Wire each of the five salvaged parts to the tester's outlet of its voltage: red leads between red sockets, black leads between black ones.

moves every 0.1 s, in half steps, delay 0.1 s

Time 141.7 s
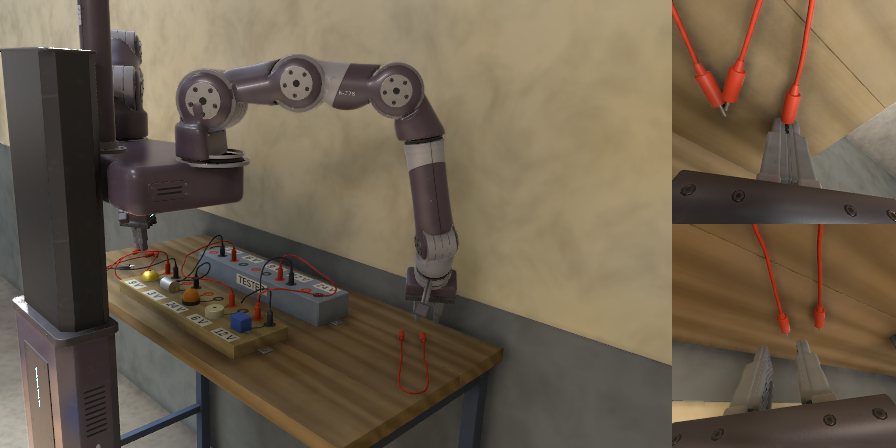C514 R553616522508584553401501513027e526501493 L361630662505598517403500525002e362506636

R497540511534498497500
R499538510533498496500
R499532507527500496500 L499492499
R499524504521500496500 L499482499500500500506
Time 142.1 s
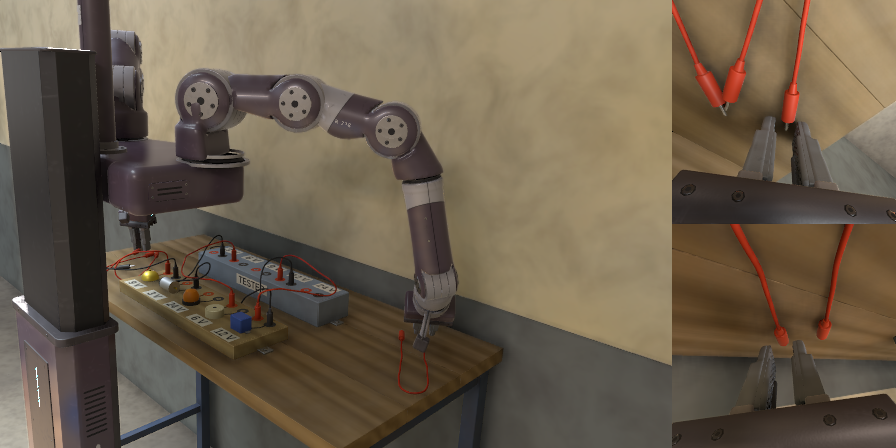C514 R552625525507570571401500511021e525517487 L361629662505598517403500525021e362506636

R499518501513500499500 L499470499
R499512499 L499466499
R499506499 L499476499
hold
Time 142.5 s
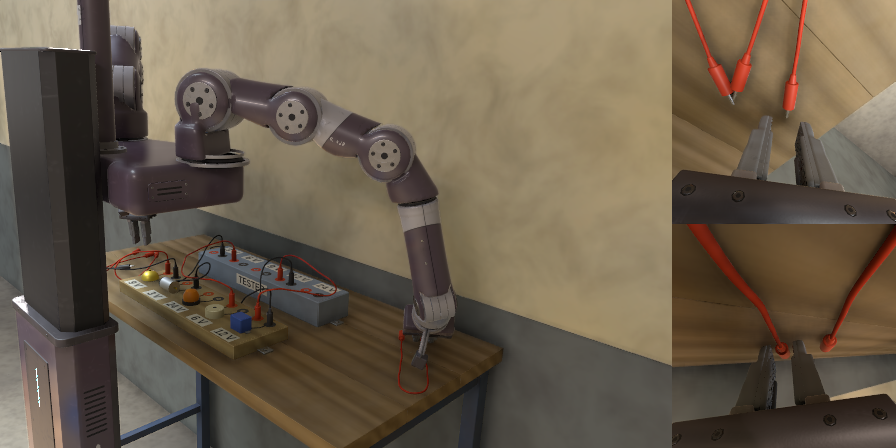C514 R552628525508564576401499511021e523527485 L361624662504598517403500525027e362500635

hold
R497500500499500499480
hold
hold
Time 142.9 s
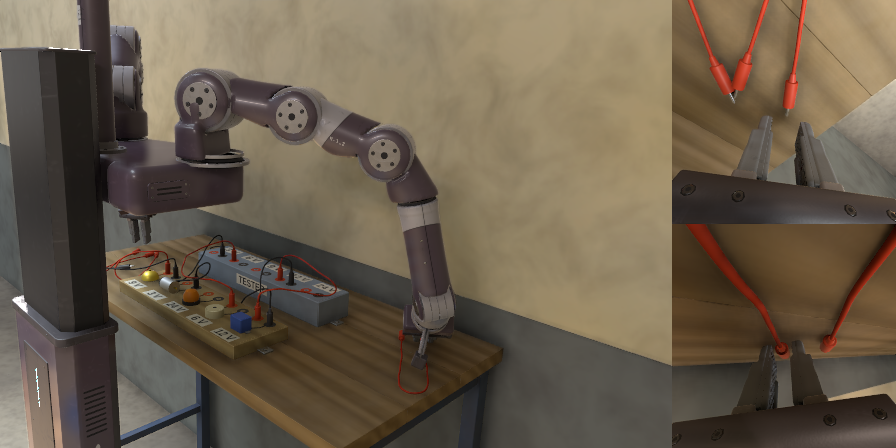C514 R552628525508564576401500511012e523527485 L361623662504598517403500525027e362499635

hold
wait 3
R500488500 L497476489508500497500
R500474500 L493456476516500496500
R494456500489494500500 L489458458524500493500
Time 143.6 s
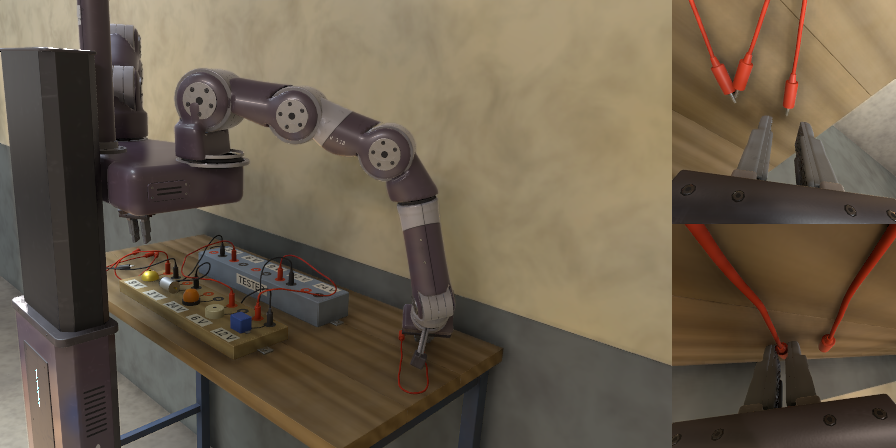C514 R552627526509565576401500511011e523525485 L361621662505598519403500525027e362498633

R487444504476486499500 L487474448531500492500
R479434513470482499500 L490494453527500493500
R467428518467480499500e503438528 L493508467517500494500e479512476
R458426525466480497500 L496510484
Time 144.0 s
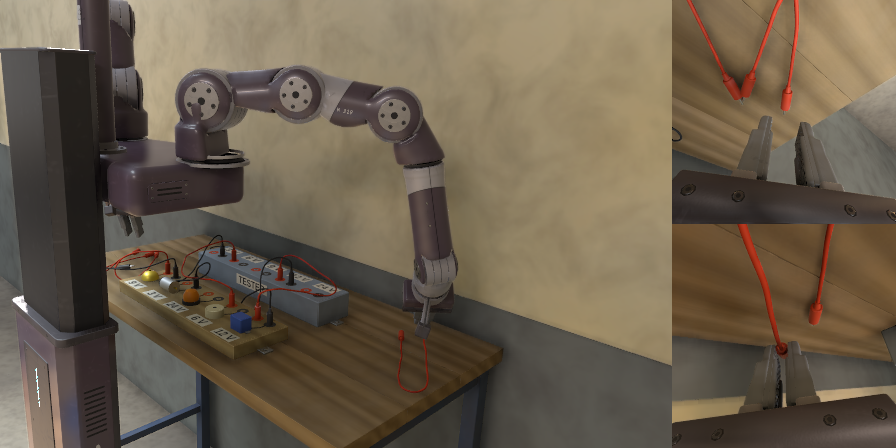C514 R549615527503576564400503502011e525502493 L358615652510591540403500525027e359497612

R445424532465480496500
R436428532466480494500 L499502499500500500500
R435436531467478496500
R435446531469478494500
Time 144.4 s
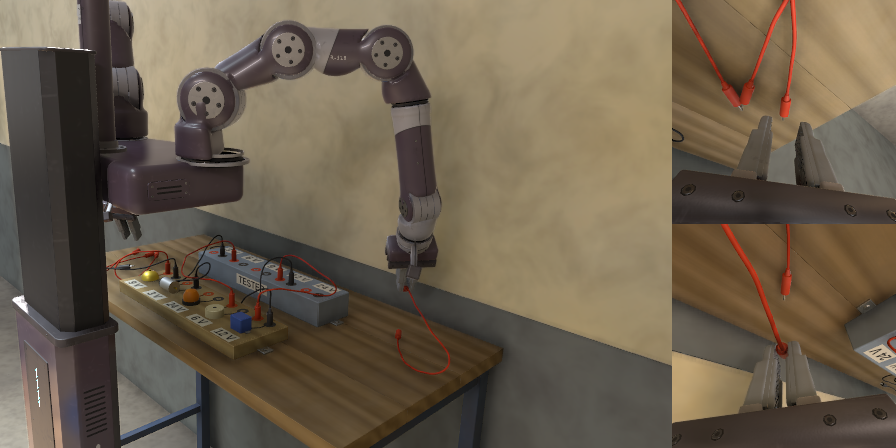C514 R538599533500590543401506487012e518479508 L358617651511591541403500525027e358497612

R433456532469480494500
R432466534469480491500
R433476532469480491500
R432488531469480491500
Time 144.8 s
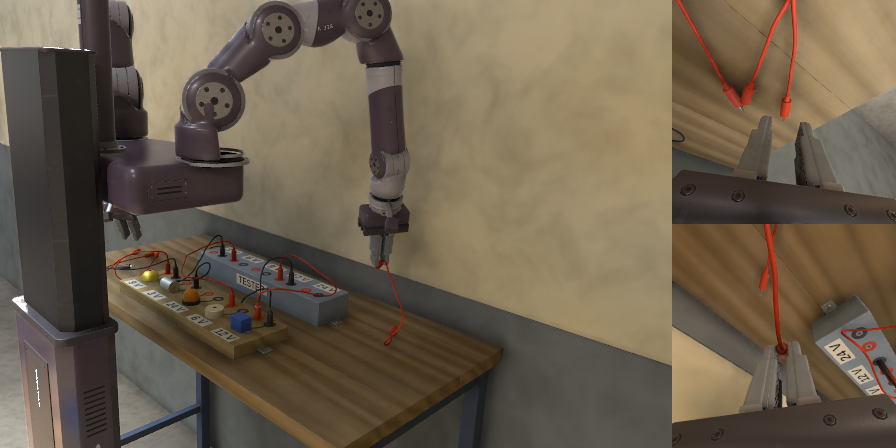C514 R524591540501598521405507470012e507466524 L358616651511591541403500525027e358497612

R433498530470480490500
R433502527472480489500
R433504527472480489500e435500576
R433504527472480489500
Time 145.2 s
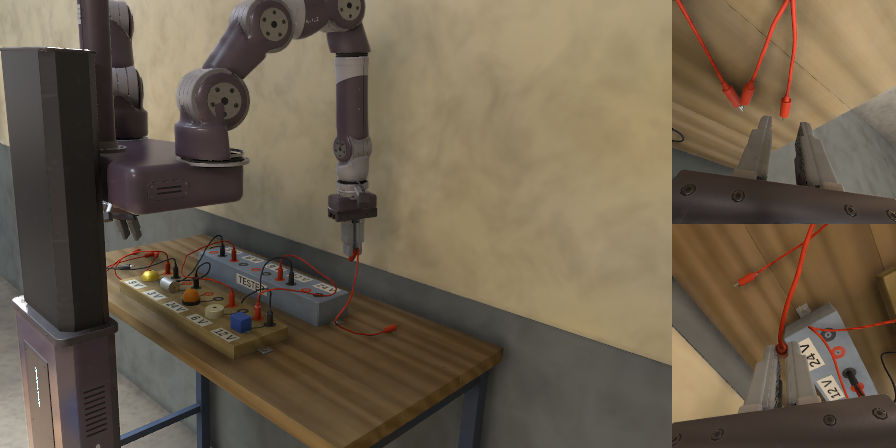C514 R510590547508600499411507455012e494465541 L358616651511591541403500525027e358497612

R433504527472480486500
R436504527473480484500
R436504527475480486500
R439504524473480484500
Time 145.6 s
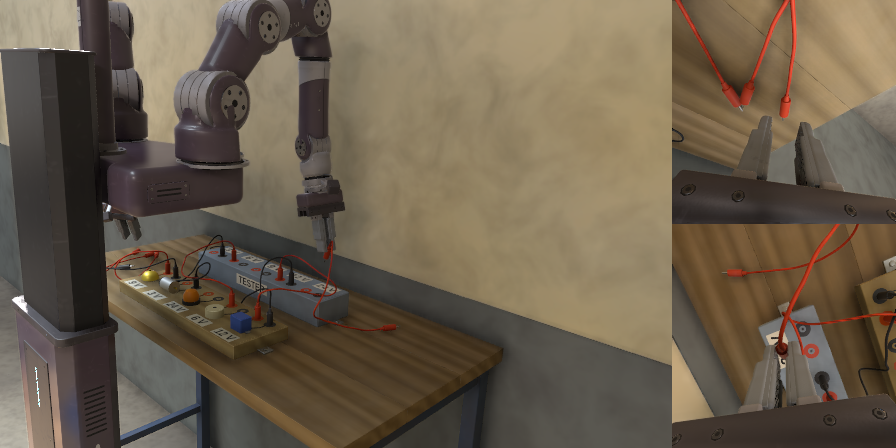C514 R496591553521596481419505441012e477468557 L358617651511591541403500525027e358497612

R446504523473480484500
R453504518475480483500
R458504514476480482500
R467506510476480482500
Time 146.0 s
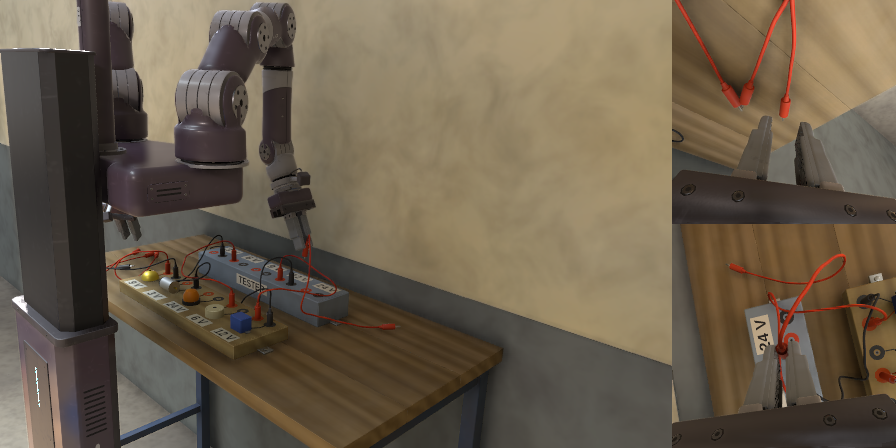C514 R485592558537587466430502429012e460474569 L358617651511591541403500525027e358497612

R475506506477480483500
R484504504486486489500
R493504501493494493500
R497502497
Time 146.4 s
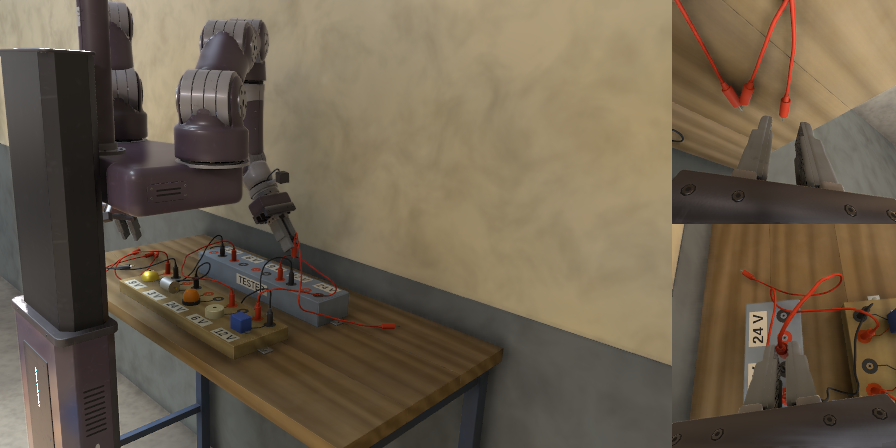C514 R480593560550577460439499421012e451480573 L358617651511591541403500525027e358497612

R499500499
hold
hold
hold
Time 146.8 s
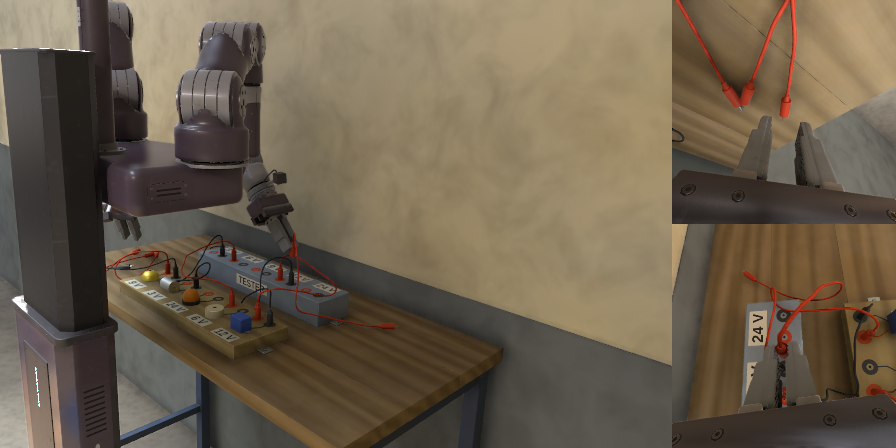C514 R480593560551576460439499421012e450481574 L358617651511591541403500525027e358497612

hold
R501500496
R503500494
hold
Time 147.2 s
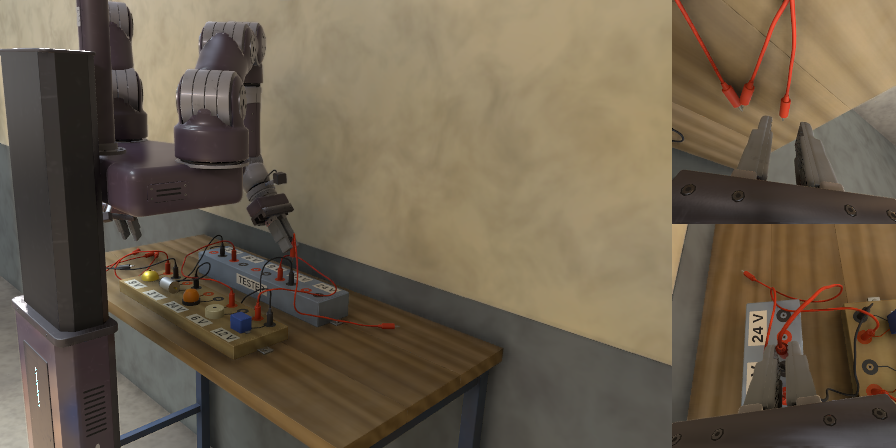C514 R480594560551576460439499421012e450481574 L358617651511591541403500525027e358497612

hold
hold
R516498487501498499500
R533500476
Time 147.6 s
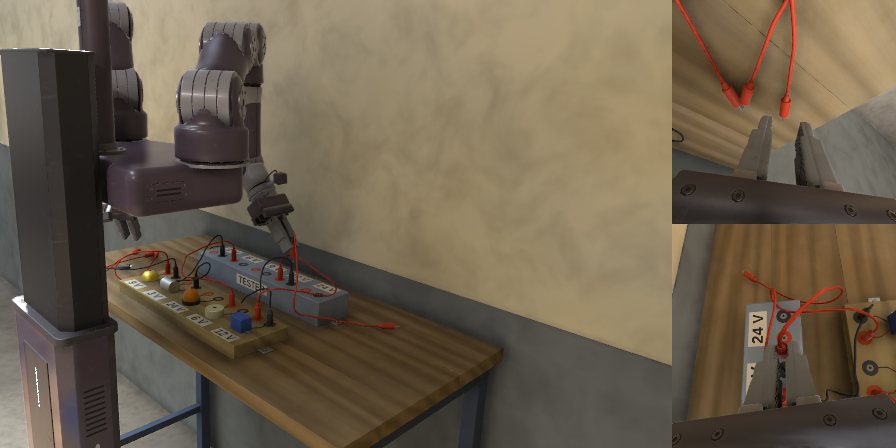C514 R480594559551576460439499420012e450481574 L358617651511591541403500525027e358497612

R538504473501498499500
R534512475501498499500
R521534482
R509552492
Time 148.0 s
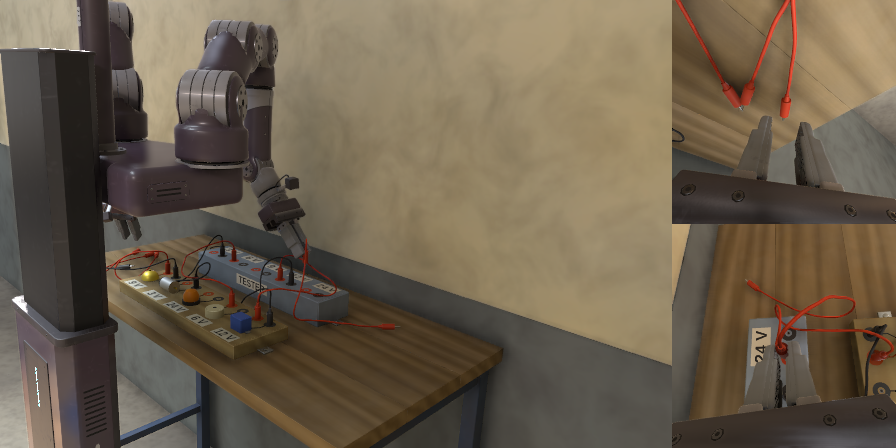C514 R488596554552576461440500420012e456482573 L358616651511591541403500525027e358497612

R503552497
R501544499
R500532497
R500518497
